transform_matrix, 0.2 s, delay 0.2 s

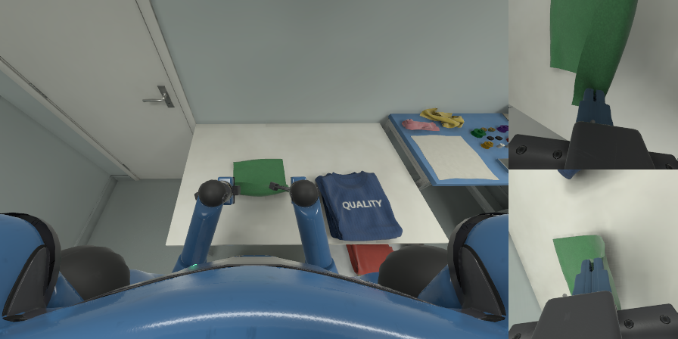R 408 -168 1006, 48 -13 -87, -87 -1 -49, 4. L 406 84 1007, 48 -13 -87, -88 -1 -48, 2. Base. Head 0 57. Camera 100 0 1632, 54 0 -84, 0 -100 0
right matrix: -0.059 -0.874 0.483 0.408 -0.991 -0.006 -0.133 -0.168 0.119 -0.486 -0.866 1.006; gripper: 0.004
left matrix: -0.058 -0.875 0.480 0.406 -0.991 -0.007 -0.133 0.084 0.120 -0.483 -0.867 1.007; gripper: 0.002
base: 0.000 0.000 0.000
head: 0.000 0.999

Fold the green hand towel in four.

right matrix: -0.051 -0.920 0.389 0.369 -0.991 -0.002 -0.136 -0.169 0.126 -0.393 -0.911 0.980; gripper: 0.000
left matrix: -0.051 -0.919 0.390 0.367 -0.991 -0.003 -0.135 0.084 0.126 -0.393 -0.911 0.981; gripper: 0.000
head: 0.003 1.000
